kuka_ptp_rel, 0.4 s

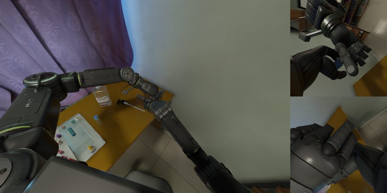R joints 26 4 -50 106 10 -69 156, 503 132 934, 44 89 -15, 42 -35 -84, 28, tips 13 -12 102, 15 28 53, 4 31 59, -8 26 50, -20 32 47. L joints 79 47 -91 99 121 -40 -93, 523 68 954, 43 -32 -84, 41 90 -14, 37, tips 13 -15 104, 20 -64 105, 5 -64 105, -8 -34 55, -18 -33 50. Torso joints 730. Base. Head 14 49. Camera 130 21 1397, 64 16 -75, 25 -97 0

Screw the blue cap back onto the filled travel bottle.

R: PTP_REL {A1 0.29, A2 -0.44, A3 0.18, A4 -0.07, A5 0.12, A6 -1.18, A7 0.30}
R: GRIP(30.7)
L: PTP_REL {A1 -2.73, A2 -3.13, A3 0.75, A4 -4.65, A5 0.22, A6 -0.15, A7 -2.62}
